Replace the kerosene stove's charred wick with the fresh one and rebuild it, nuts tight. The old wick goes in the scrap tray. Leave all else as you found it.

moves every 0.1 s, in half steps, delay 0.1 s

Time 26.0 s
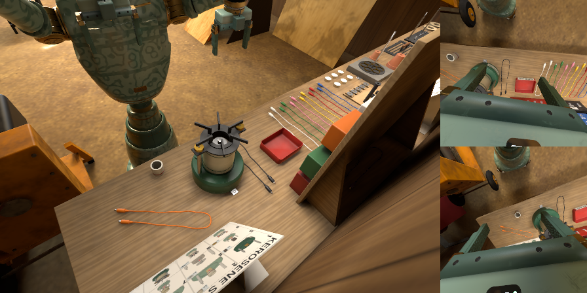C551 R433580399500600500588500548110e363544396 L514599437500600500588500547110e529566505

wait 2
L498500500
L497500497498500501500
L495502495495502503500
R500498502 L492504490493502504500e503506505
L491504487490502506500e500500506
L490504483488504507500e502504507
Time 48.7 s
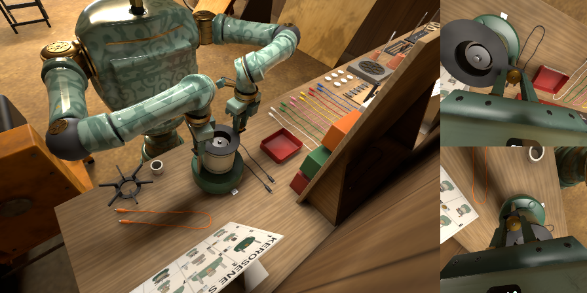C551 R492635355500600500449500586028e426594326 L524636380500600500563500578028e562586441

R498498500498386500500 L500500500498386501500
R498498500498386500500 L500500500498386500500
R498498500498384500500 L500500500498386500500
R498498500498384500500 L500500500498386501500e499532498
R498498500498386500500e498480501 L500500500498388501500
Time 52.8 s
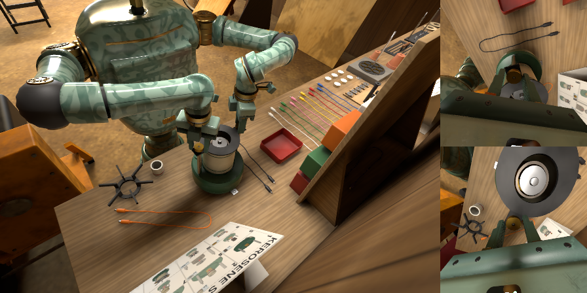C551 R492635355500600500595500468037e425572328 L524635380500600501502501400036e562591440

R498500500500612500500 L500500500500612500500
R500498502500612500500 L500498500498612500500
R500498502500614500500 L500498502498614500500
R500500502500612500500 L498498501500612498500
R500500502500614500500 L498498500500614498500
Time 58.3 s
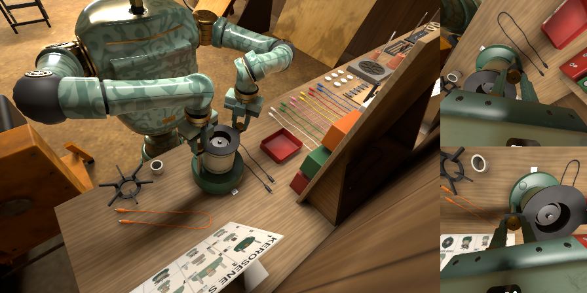C551 R492635355500600500560500580028e425569330 L524635380500600500596500471028e561599439

R500498500500496500509 L498500500500496500508
hold
hold
L500498502
hold
hold
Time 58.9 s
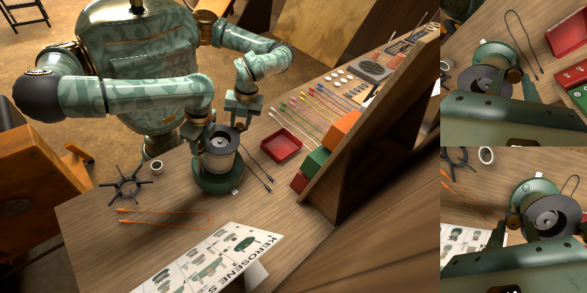C551 R492635355500600500551500586037e425568330 L524635379500600500598500482036e561600439

hold
R498500501500546500500 L500500500500546500500
R498500501500592500500 L500498500500594500500
R500498502500614500500 L500498500500614500500
R500498500500614500500 L498498501500614500500
R500500500498614500500 L498498501500612498500
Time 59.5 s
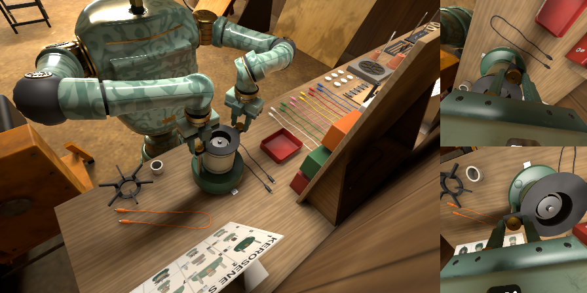C551 R492635355500600500588500548037e425570329 L524635379500600500575500434036e561596440

R498500500500614500500 L500498502500614498500
R498498501500612500500 L500500500500612500500
R500498500500612500500e500520494 L500500500500612500500
R500500502500614500500 L500498500500614500500
R500500500500614500500 L500498502500614500500
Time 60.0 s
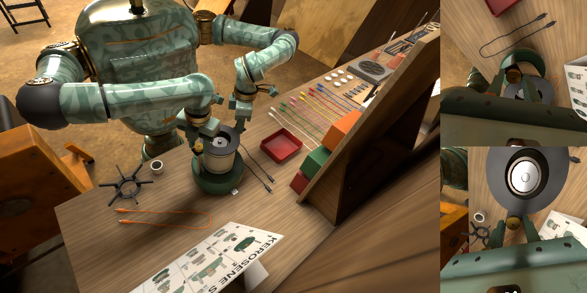C551 R492634355499600500586500449037e425573328 L524635380500600500481500402036e562589441

R500498502500614500500 L498498501500614500500
R500500502500614500500 L498500501500614500500
R500500502500614500500 L500498500500614500500
R500500500500612500500 L500498500500612498500
R498500500500612500500 L500498500500612498500
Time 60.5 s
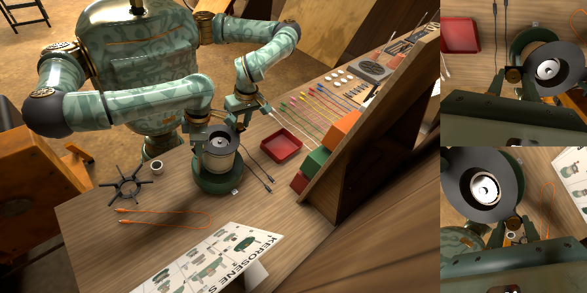C551 R492635355500600501498501400037e425577327 L524635380500600500405500468036e562583442

R498500501500612500500 L498498501500612500500
R500498502500614502500 L498500501500612500500
R500500502500614502500 L500500502500614500500
R500500500500612500500 L500498500500614500500
R498500500500614500500e501528496 L500498500500614500500
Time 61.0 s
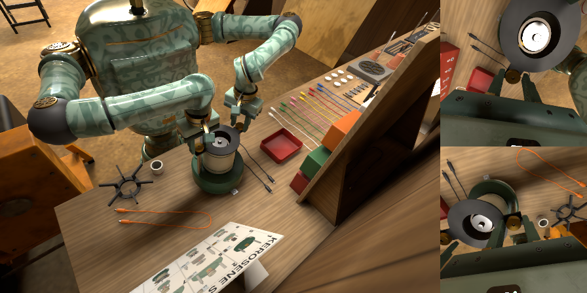C551 R492634355500600501418500442037e425582326 L524635380500600500418500557036e561578442

R498498500500612500500 L500498500500612500500
R500500502500612500500 L500500502500612500500
R500500502500614502500 L500498502500612498500
R500500502500614502500 L498498501500614498500
R500500500500614500500 L498498500500614500500
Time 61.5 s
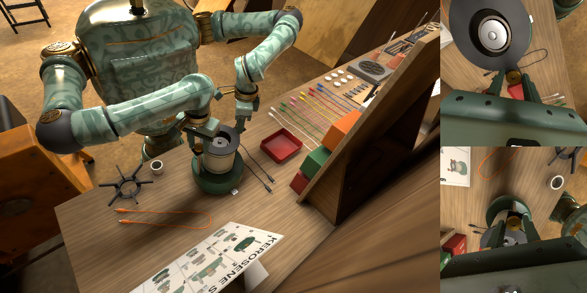C551 R492635355500600500414500551037e425588326 L524635380500600500518500598036e560573443

R500500500500614500500 L500500500500614500500
R500500502500614500500e507532504 L500500500500614498500
R500498502500604500500 L500500500500606498500
R498500501500566500500 L500498502502566500500
R498500500500526500485 L500500502502526500485
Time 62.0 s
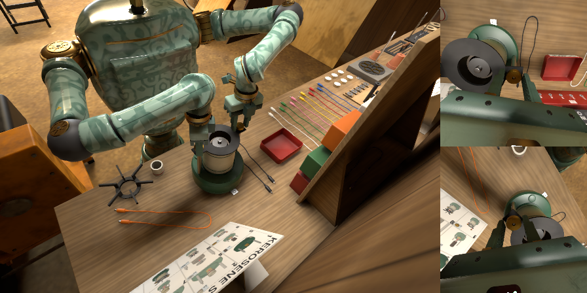C551 R492634355500600500498500600037e427595326 L524635379500600499593500536036e559570443

hold
hold
hold
R500498500500492500500 L498498500498492500500
R500498500500452500500 L498498500498452500500
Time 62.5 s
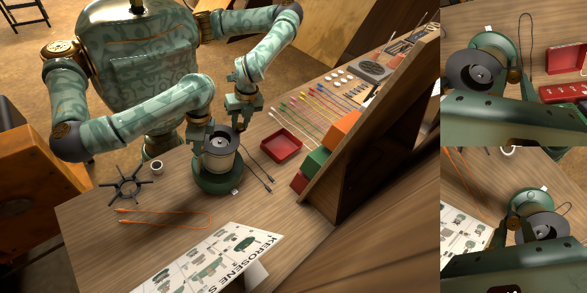C551 R492635355500600500510500599029e427596326 L524635380500600500597500524029e559570443

R500498500498410500490 L498498500500410500490
R500498500498390500500 L498498500500390500500
R500498500500386500500 L498498500500386500500
R500498500500386500500 L500498500500384502500
R500498500498386500500 L500498500500384502500
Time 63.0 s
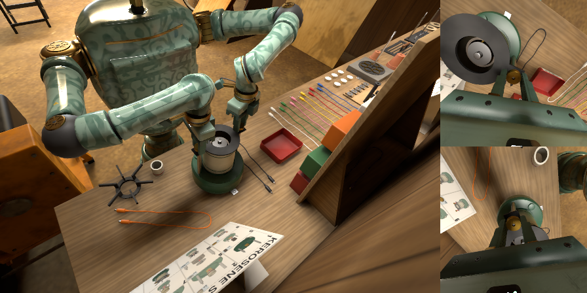C551 R492635355500600501440500580029e426591326 L524635380500600500555500583029e559572442

R500498500498386500500 L500498502500386502500e506524500
R500498500500386500500 L500498502498386500500
R500498500500384498500 L500498502498384500500
R500498500500388498500 L500498502498388500500
R498498500498388500500e498484501 L500498502498388501500
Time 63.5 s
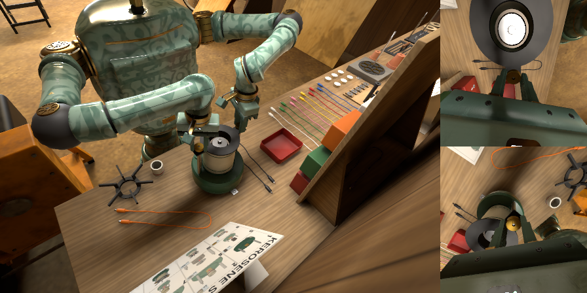C551 R492635355500600501401500487029e425584326 L524635379500600501455500589029e560577442

R498498500499386498500 L500498502498386501500
R498498500499388498500 L500498502500386500500
R498498500498386500500 L500498502500386500500
R498498500500386500500 L500498502500386500500
R498498500500386500500 L500498502500386500500
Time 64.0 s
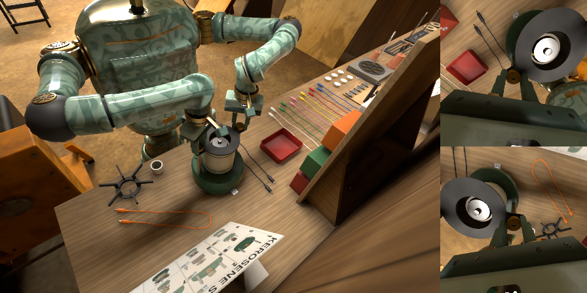C551 R492635355500600500460500408029e425579327 L524635379500600500400500506029e561581442

R498498500500386500500 L500498502500386500500
R498498500500386500500 L498498501500386500500
R498498500500386500500 L498498501500386502500
R498498500500388500500 L498498501500388502500
R498498500500386500500 L498498501500386500500
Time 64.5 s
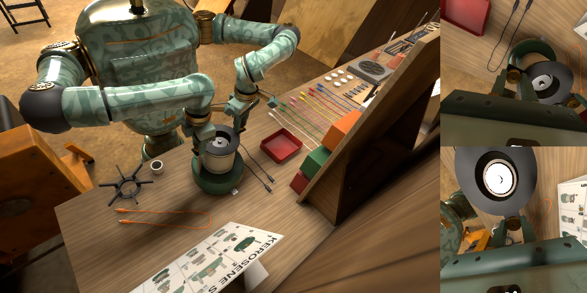C551 R492635355499600500551500414029e425574328 L524635379500600500436500423029e562586441

R498498500500386500500 L498498501498386501500
R498498500500386500500 L498498501498388501500
R498498500500386500500 L498498501500386502500
R500498500500386500500 L498498501498384500500
R500498500500386500500 L498498501498386500500
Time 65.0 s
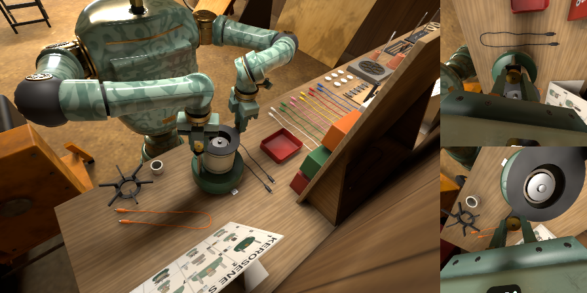C551 R492635355500600500599500511029e425570329 L524635380500600500544500410029e562592440

R500498500500386498500 L498498500498388501500
R500498500500394498500 L498498500498394501500
R500498500499434498500 L498498500498434501500
R500498500499474498510 L498498500500476500510
R500498500500496500508 L498498500500496500508
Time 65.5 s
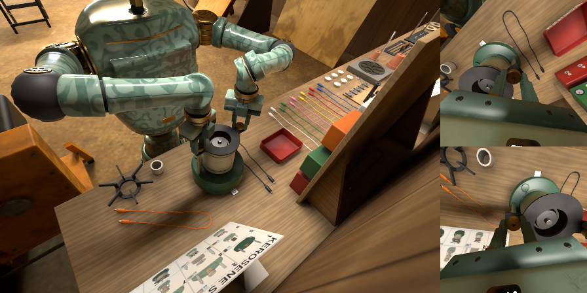C551 R491635355500600500555500584029e424568330 L524635380500600500597500477029e561599439

hold
hold
L500500502
hold
hold
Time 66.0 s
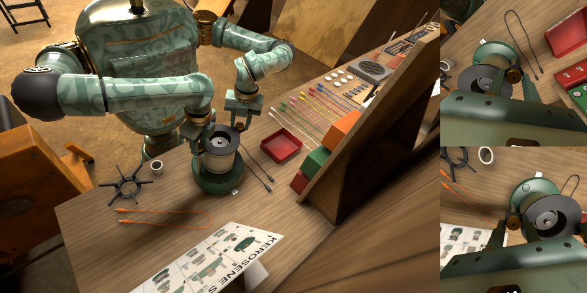C551 R492634355500600500551500586037e425568330 L524635380500600500598500482037e561599439

R500500500500546500500 L500500500500546500500
R500500500500592500500e498516493 L500500502500594500500
R500498500500612500500 L500498502500612500500
R498498501500614500500 L500498500500614500500
R498498500500614500500 L500498500500614500500
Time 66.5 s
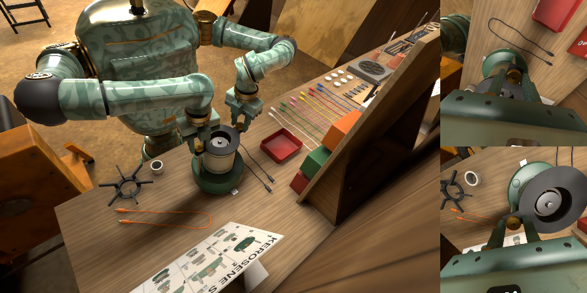C551 R492634355500600500592500539037e425570329 L524635380500600500568500427037e562595440

R500500502500614500500 L500498502500612498500
R500500502500614500500 L498498501500614498500
R500500502500612500500 L498498501500614500500
R498498500500614500500 L500498502500614500500e501486504
R500498500500614500500 L500500502500612500500
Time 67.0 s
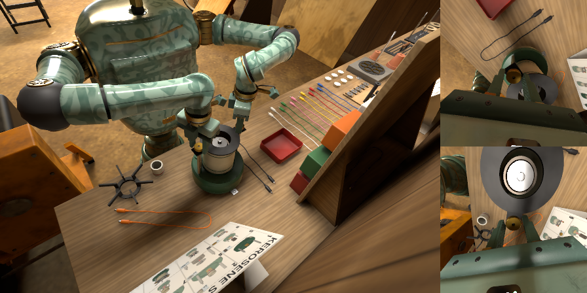C551 R492634355500600500580500440037e425573328 L524635380500600500470500405037e562588441

R500500502500612500500 L500500500500612500500
R500500502500614500500 L500498500500614500500
R498500501498614500500 L498498501500614500500
R500500502500614500500 L498498501500614498500
R500500500500614500500 L500500500500614498500
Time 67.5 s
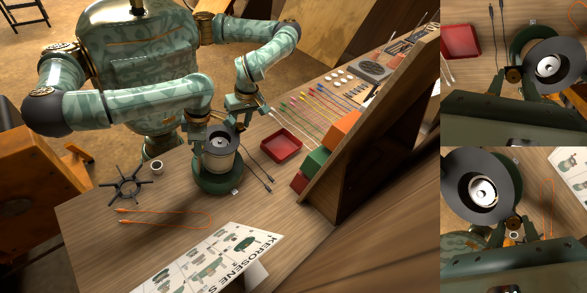C551 R492634355500600500488500401037e425576327 L524635380500600500403500477037e562583442

R500500500500612500500 L500498500500612500500
R498498501500614500500 L500498502500614500500
R498498501500614500500e503526497 L500498502500614500500
R500500500500612500500 L500500500500612500500
R500500500500612500500 L498500500500612500500
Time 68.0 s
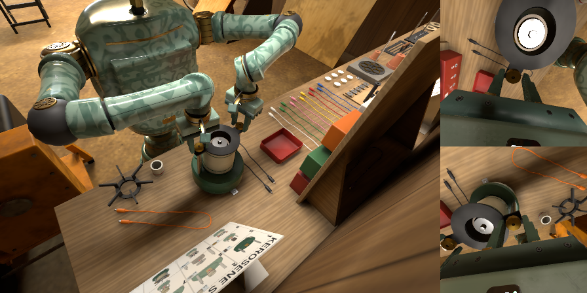C551 R492634355500600500408500460037e425581326 L524635380500600500431500573037e561577442

R500500500500614502500 L498500501500614500500
R500500502500614502500 L500498500500614498500
R500500502500612500500 L500498500500612498500
R498500501500614500500 L500498500500614500500
R498500500500614500500 L500498502502614500500
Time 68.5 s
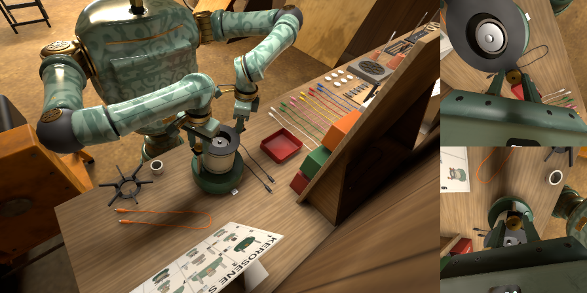C551 R492634355500600500419500559037e426588326 L524635379500600500528500596037e560573442

R500498502500614500500 L500498502500614498500
R500498502500612500500 L498500501500612498500
R500500502500604500500 L498500500500606500500
R500500500500568500500 L500498500500568500500
R500500500
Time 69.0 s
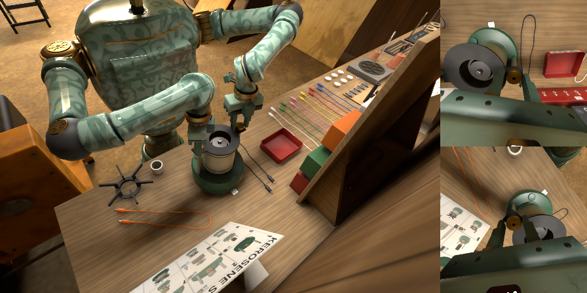C551 R492634355500600500498500600037e426594326 L524635380500600500593500536037e559570443

R498500501500504500500
L500500502500500500500
R500498500500500500485 L498500501500500500485
R500498500
L500498500
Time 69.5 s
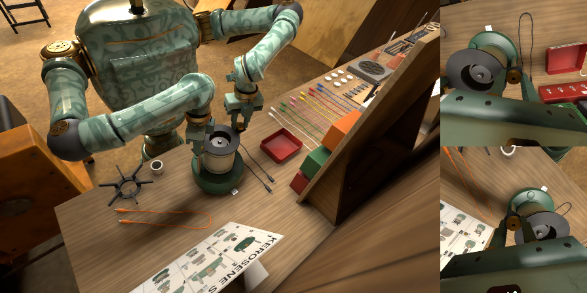C551 R492634355500600500510500600029e427595326 L524635380500600500597500525029e559570443

hold
R500498500500474500500 L498498500500476500500
R500498500500430500490 L498498500500430500500
R500498500500398500500 L498498500500398500490
R500498500500388500500e498480500 L500498500500388502500
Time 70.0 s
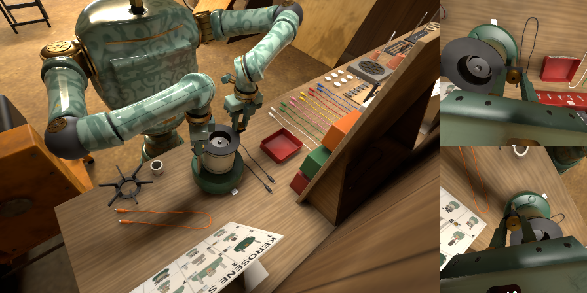C551 R492634355500600500477500597029e426593326 L524635380500600500584500555029e559570443

R500498500500386500500 L500498500500386502500
R500498500500386500500 L500498500500384500500
R500498500500388500500 L500498500500386500500
R500498500500386500500 L500498500498388501500
R500498500500386500500 L500498502498388501500
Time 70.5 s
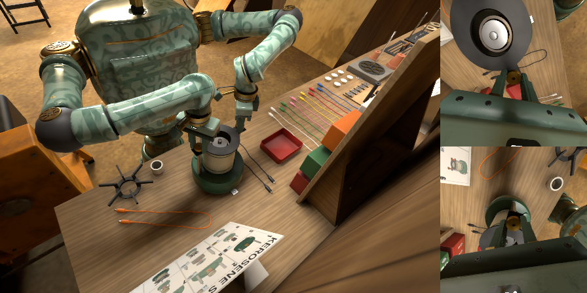C551 R492634355500600500404500529029e425587326 L524635379500600500495500600028e560573442

R500498500500388500500 L500498502500386500500
R500498500500386500500 L500498502500384500500
R498498500500384498500 L500498502498386500500
R498498500500386498500 L499498504500386500500
R498498500498386500500 L499498504500386500500
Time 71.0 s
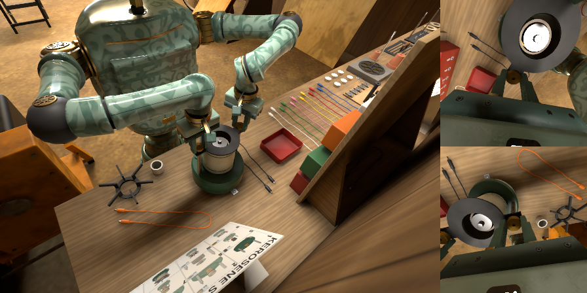C551 R492634355499600501427500432029e425580327 L524635379500600500411500546029e561577442

R498498500499388498500 L499498504500388500500
R498498500500388498500 L499498504500386500500e506526501
R498498500500388500500 L499498504500386500500
R498498500500386500500 L499498504500386502500
R498498500498384500500 L497498503500386502500
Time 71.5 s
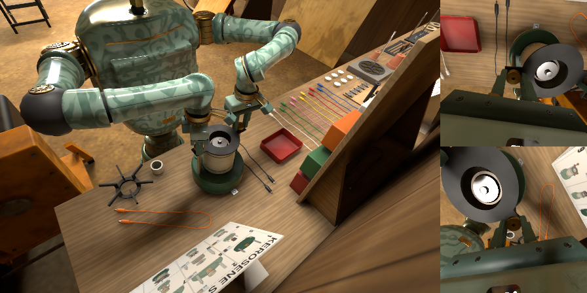C551 R492634355500600500522500402029e425575328 L524635379500600500416500446028e561583441

R498498500498386500500 L497498503500388500500
R498498500500388500500 L497498503500388500500
R498498500500388500500 L497498503498386501500
R498498500498386500500 L498498501498386501500
R498498500498386500500 L498498501498386501500
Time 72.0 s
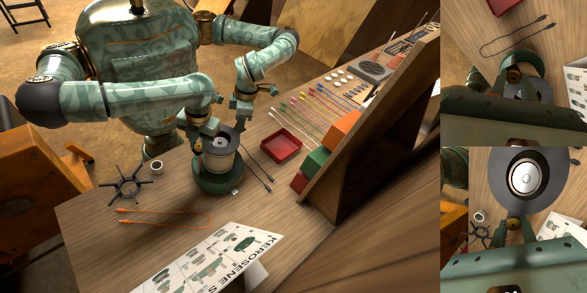C551 R492634355500600500595500470029e425571329 L524635379500600500504500400029e562589441

R500498500500386500500e496498499 L498500501500386500500
R500498500500386500500 L498500501500386500500
R500498500500388500500 L498500500500388502500
R500498500500386500500 L498498500500388502500
R500498500500410500500 L498498500500412500500
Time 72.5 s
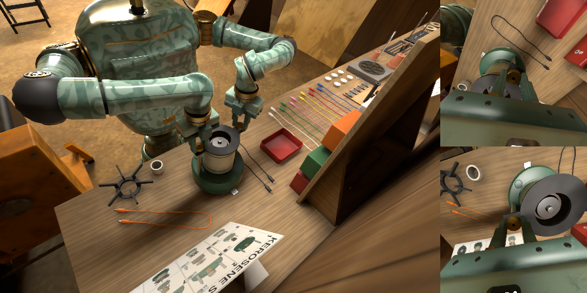C551 R492634355500600500574500567029e424569329 L524635380500600500589500453028e562595440

R500500500500456500500 L498500500500456500500
R500496500 L498498500
R500492500 L500494500
R500492500 L500492500
L498494500
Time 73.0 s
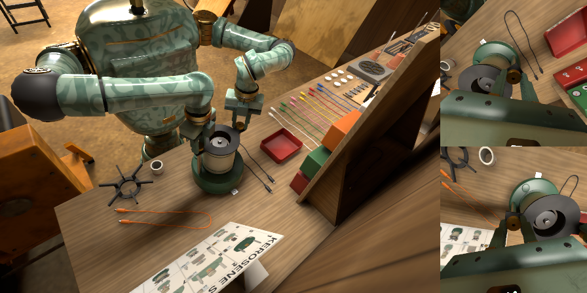C551 R492633355500600500551500586029e424568330 L524634380500600500598500482028e561598439

hold
hold
R500474500 L500474500
R497452497500504500500 L500450498500504500500
R482452483498526500500 L505438487500522500500
R461476467500552500500 L511446474500546500500
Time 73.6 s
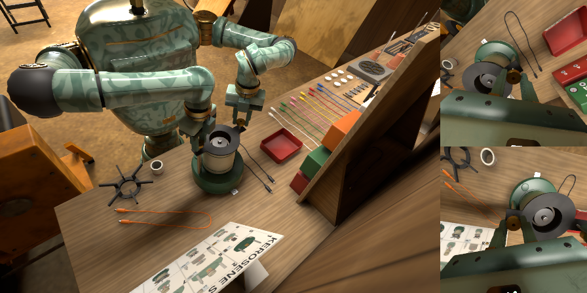C551 R492628355500600500552500586029e423565331 L524629379500600500598500480028e561594438

R448516454500572500500 L517480457500572500500
R445552449500578500500 L522520446500590498500
R454578460500564500500 L525546442499598498500
R466590471500548500500 L527556441498600500500
R472596479500538500500 L527570443498598500500
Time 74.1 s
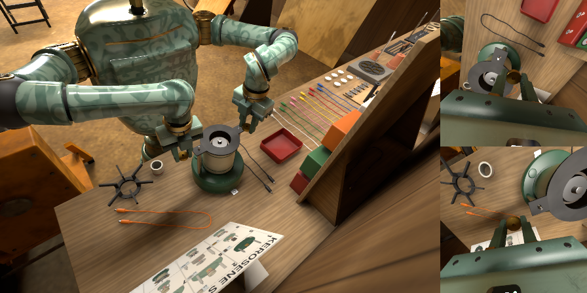C551 R480635344500600500590500543029e411570324 L529627368500600501565501424028e558586433

R476598482500532500500 L526584447498592500500
R483600485500526500500 L522594454499580498500
R488602491500518500500 L519600459498568500500e484554475
R491600494500512500500 L514606469498556500500
R493596496498508500500 L511608474498546500500
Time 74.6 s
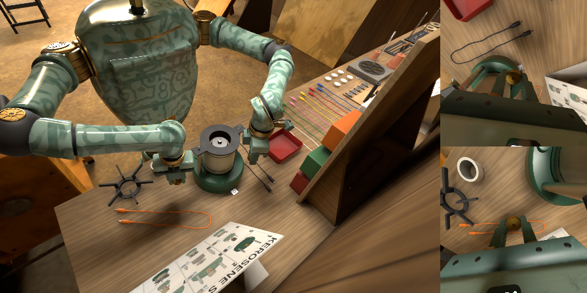C551 R474662339500600500599500517029e408585320 L535650354499600501492501400028e553594425

R494580499 L507608481498534500500
R496558501500502498500 L505606487498524500500
R498530501 L504588493499516498500
R500510500 L503568497499510498500
L500536498498504500500
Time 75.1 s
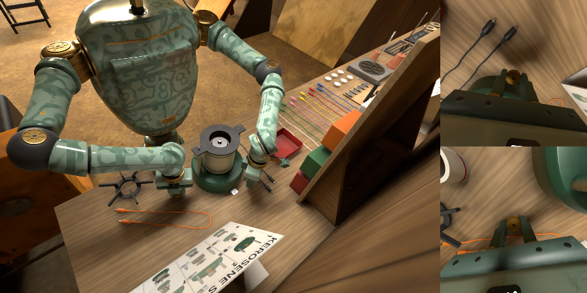C551 R473681339500600500599500513029e409597320 L537677349500600501463501407028e548609420

R500498502
hold
L500500502
R500500500 L500502502
R500508500 L500508502
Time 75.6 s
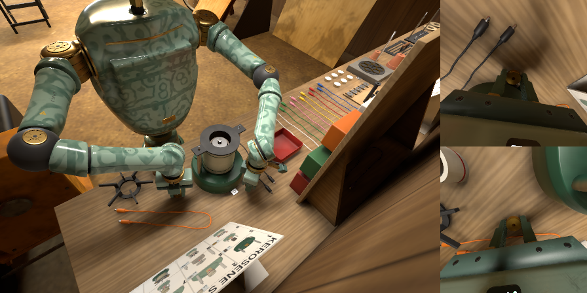C551 R473681338500600500599500513029e409597320 L537682349500600500461500408028e547611420

R500516502 L500516500
R500520502 L500522500
R500518500 L498520501
R498510501 L500510502
R498504501498500500513 L500502500500502500513
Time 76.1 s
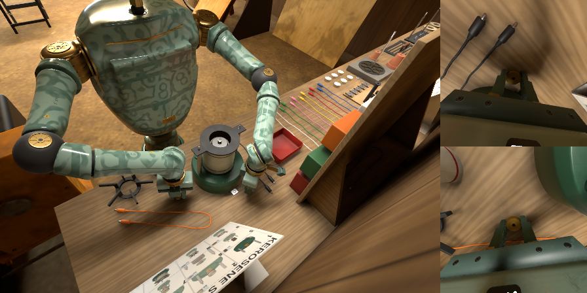C551 R474685338500600500599500513029e410599321 L537686349500600500461500408028e546614419

hold
L500498502500500500500
R500498500
R500494500 L500496500
R500470500 L500480500
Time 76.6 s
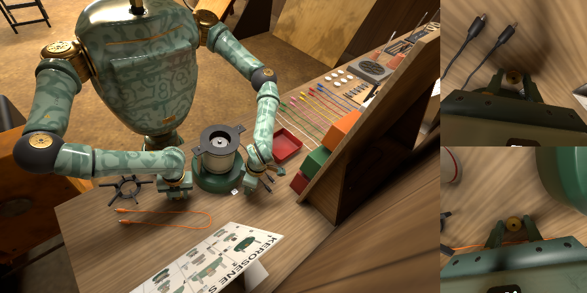C551 R473685338500600499599500513042e410600321 L537686349500600500461500408041e546614419

R500442502 L498464501
R500414502 L500456502
R500398502502500500504 L498462501
R501390502501502502500 L500474500
R505388505500506502500
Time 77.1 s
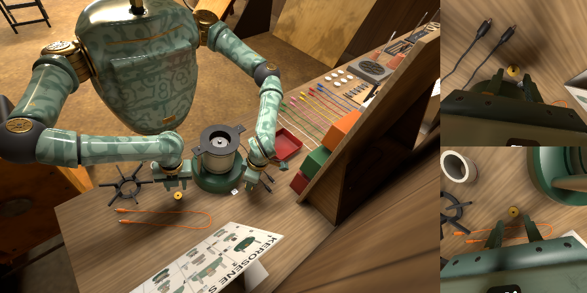C551 R473669339501600499599499513042e407590320 L537678349500600500461500408041e547610420

R511390515500512500500
R514394524502516500500 L500500502
R519396532501522502500
R526402537500528502500
R536420552500540500500
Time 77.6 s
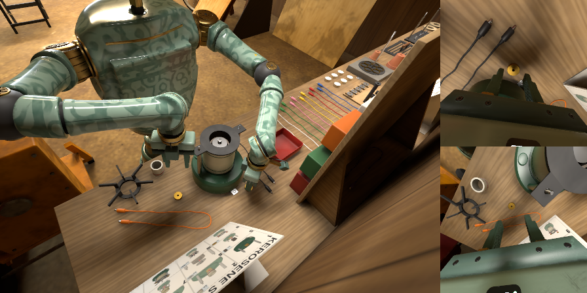C551 R476640343500600500600500501046e408574323 L537677349500600500461500408041e548609420

R546442569500552500500
R556472582500562500500
R560494589502568500500
R561510592502568500500
R558518587500566498500
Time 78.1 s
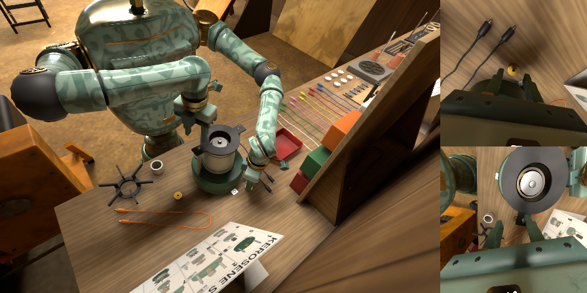C551 R491628364499600500585501447046e424568330 L538677349500600500461500408041e548609420

R546522571500554498500
R534518552500540498500
R517510529500522498500
R506504510
hold
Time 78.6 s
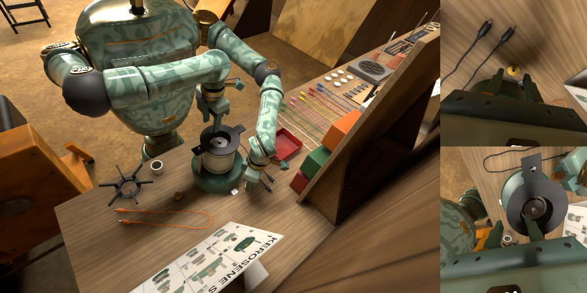C551 R500632378499600500560500420046e440572338 L538677349500600500461500408041e548609420

hold
hold
hold
R500508500
R500518500
R498524500
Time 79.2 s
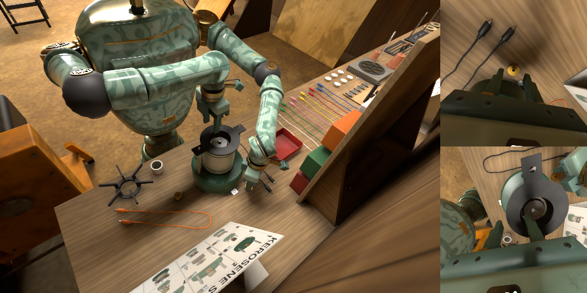C551 R500634378500600500560500420046e440572338 L537677349500600500461500408041e548609420

R498520500
R500512502
R500502502500500500476
hold
hold
